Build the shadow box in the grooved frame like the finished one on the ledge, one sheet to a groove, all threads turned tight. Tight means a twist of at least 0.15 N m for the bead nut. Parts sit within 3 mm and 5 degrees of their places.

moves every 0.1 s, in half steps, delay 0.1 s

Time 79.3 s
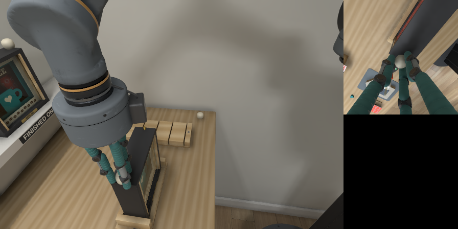C539 R471587307500600500538500593024e518480316

hold
R500506500500524500500
R500506500500550500500
R500506500500574500500
R500506500500596500500
R500506500500604500500
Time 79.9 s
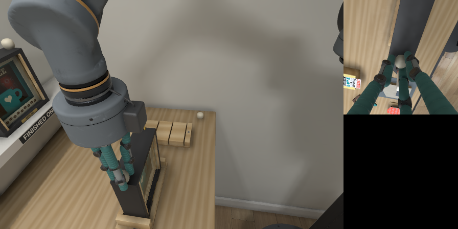C539 R471587308500600500580500560024e518479316

R500506500501606498500
R500506500501606498500
R501506498501606498500
R501506498501608498500
R501506498501606498500e500504500
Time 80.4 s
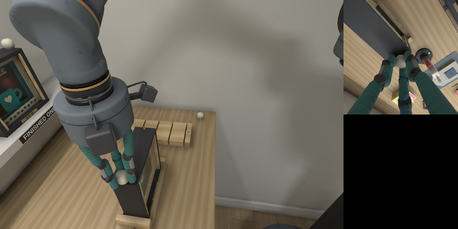C539 R471587308500600500594500465024e518478315

R500506500501606498500
R500506500501606498500
R501506498501606498500
R500506500501606498500
R500506500501606498500
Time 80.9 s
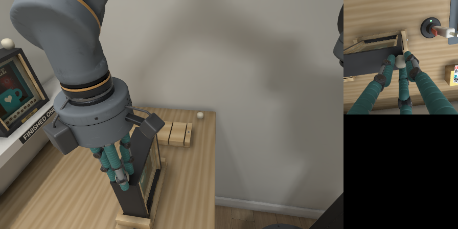C539 R471587308500600500521500402024e518478315

R500506500501606498500
R500506500501606498500
R500506500501606498500
R500506500501608498500
R500506500501608498500
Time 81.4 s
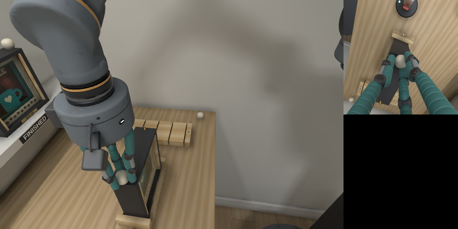C539 R471587307500600500428500430024e517477313

R500506500500606500500
R500506500500606500500
R500506500499604497500e497504501
R499506502499606497500
R499506502500606500500
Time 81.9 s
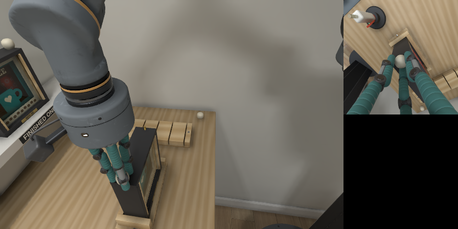C539 R471587307500600500402500522024e516476312

R500506500500606500500
R499506502500608500500
R499506502500606500500
R499506502500606500500
R500506500500598500500
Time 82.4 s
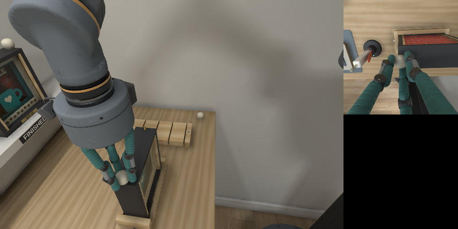C539 R471587307500600500467500594024e516475310

R500506500500562500500
hold
hold
hold
R500504500500496500510
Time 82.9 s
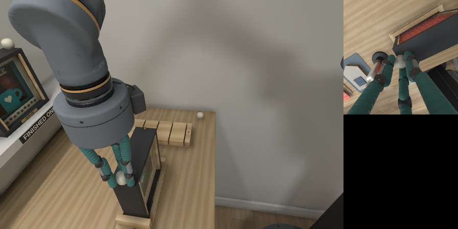C539 R471587307500600500493500600024e516475309

R500502500500488500500
R499500502500470500500
R500498500500452500500
R500498500498426499500
R500500500498406499500
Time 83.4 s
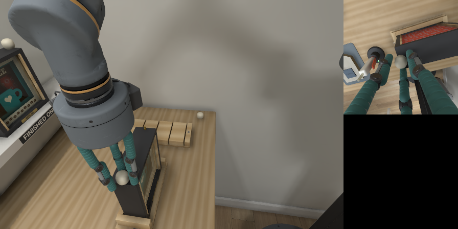C539 R471587307500600500456500590034e516475310

R499500502500400500500
R500500500499398502500
R500500500499398502500e504504512
R500500500500398500500
R500500500500398500500
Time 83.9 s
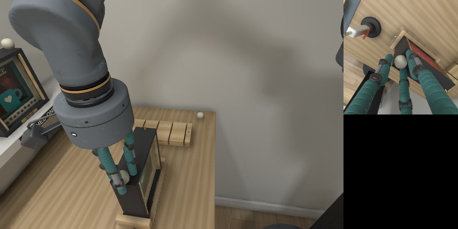C539 R470587307500600500401500514034e517476312

R500500500498398499500
R500500500498398499500
R500500500500398500500
R500500500500398500500
R500500500498398499500
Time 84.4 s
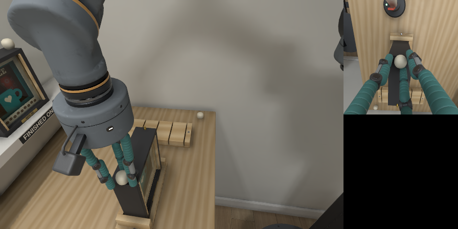C539 R471587307500600500433500425034e517477313

R500502500498398499500
R500500500497396501500
R500500500499398502500
R501500503500398500500
R500500500500398500500
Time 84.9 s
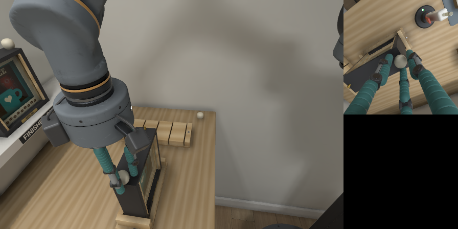C539 R471587308500600500525500403034e517478314

R500500500500398500500
R500500500500398500500
R500500500498398499500
R500500500498398499500
R500502500500402500481
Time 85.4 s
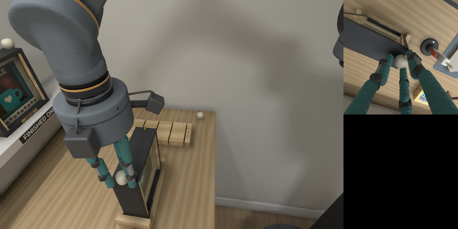C539 R471587307500600500594500467034e518479315

R500502500500422500500
R500500500500448500500
hold
R500500500500504500500
R500500500500532500500e504504505
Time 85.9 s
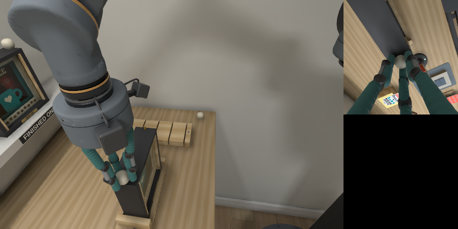C539 R471587308500600500600500505025e518479315

R500500500500556500500
R500500500500580500500
R500500500500598500500
R500500500500604500500
R500500500500606500500
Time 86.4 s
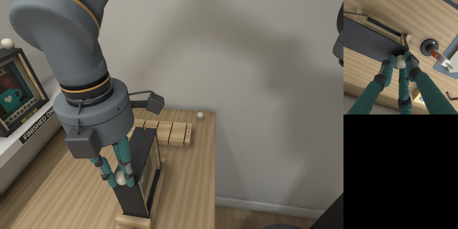C539 R471587308500600500575500433024e518479315

R500500500500606500500
R498500499501606498500
R498500499501606498500
R501500498502606501500
R501500498502606501500
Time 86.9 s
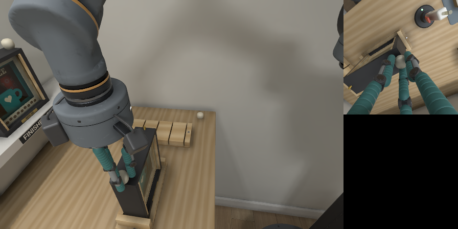C539 R471587308500600500483500401024e517477314

R500500500501606498500
R500500500501606498500
R500500500501606498500e500500500
R500500500500606500500
R500500500500606500500
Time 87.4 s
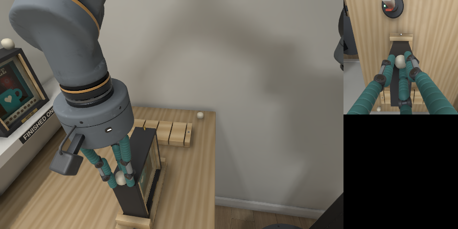C539 R470587307500600500407500463024e517477313

R502500501501606498500
R500500500501606498500
R502500501501606498500
R502500501500606500500
R500500500500604500500
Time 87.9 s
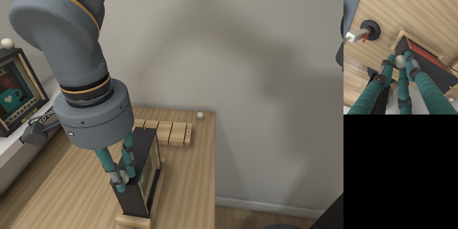C539 R471587307499600500419500559024e516476311

R500500500501606498500
R500500500501606498500
R502500501501598498500
R502500501501560498500
R500498500500522500500
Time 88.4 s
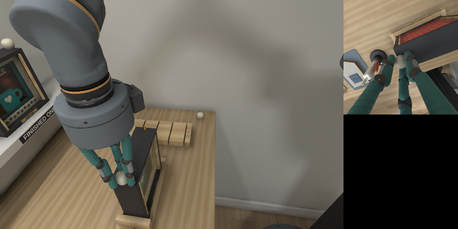C539 R471588307500600500492500600024e516475310

hold
hold
hold
hold
hold
hold
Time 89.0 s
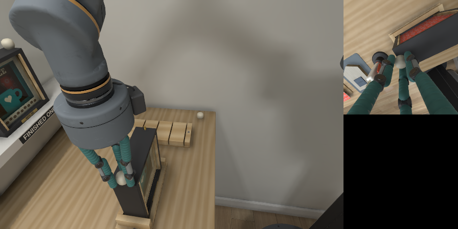C539 R470588307500600500494500600024e516475310

hold
R500498500500500500510
R500498500500496500500
R500498500500488500500
R500500500500470500500
R500500500500450500500
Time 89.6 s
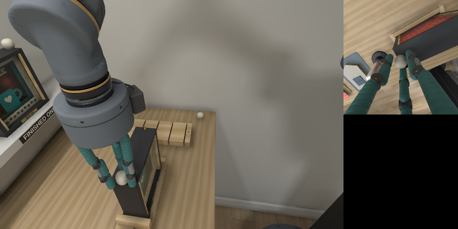C539 R470587307500600500486500599034e516475310

R500500500500426500500e503506511
R502500501500406500500
R502500501498398499500
R500500500498398499500
R499500497500398500500
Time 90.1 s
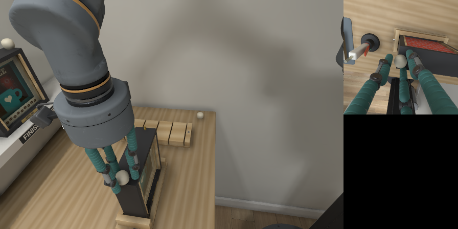C539 R470587308500600500419500559034e516476312

R501500498500398500500
R502500501500398500500
R501500503497398501500
R499500502497398501500
R500500500500398500500
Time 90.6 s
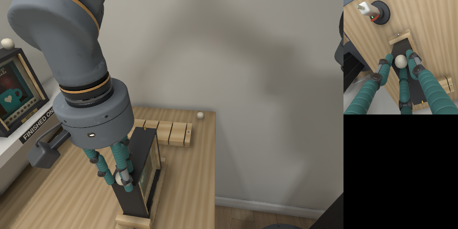C539 R471587308500600500406500466034e517477313

R499500497500398500500
R500500500500398500500
R499500502500396500500
R500500500498396499500
R500500500498398499500
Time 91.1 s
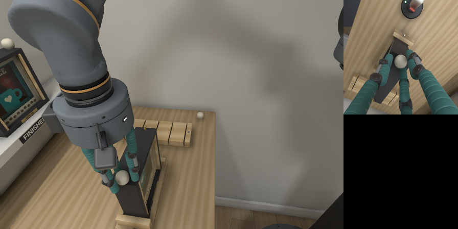C539 R470587307500600500476500403034e517478314

R500500500500398500500
R500500500500398500500
R500500500498398499500
R500500500498398499500
R500500500499398502500
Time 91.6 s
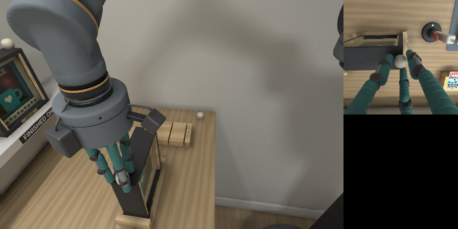C539 R471587307501600500567500426034e517478314

R500500500499398502500
R500500500500402500481
R500500500500422500500
R500502500500446500500
hold
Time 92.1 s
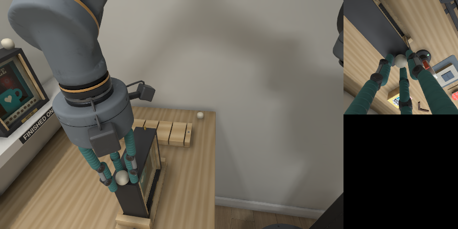C539 R470587307500600500600500502027e518479315

R501500498500504500500
R501500498500534500500e502506504
R500500500501558498500
R500500500500580500500
R500500500500598500500
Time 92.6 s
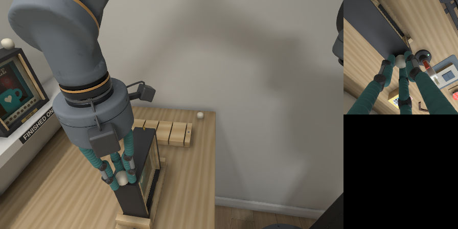C539 R471587307500600500597500477024e518479315

R500500500500606500500
R500500500500604500500
R500500500500604500500
R500500500500606500500
R498500499501606498500
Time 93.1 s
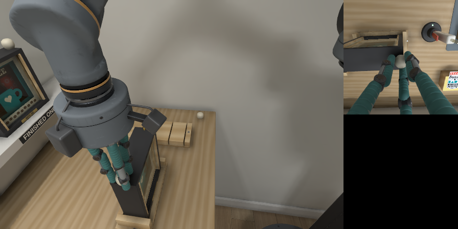C539 R471587307500600500533500406024e518478314

R498500499501606498500
R500500500500606500500
R500500500502606501500
R500500500501606498500
R500500500501606498500
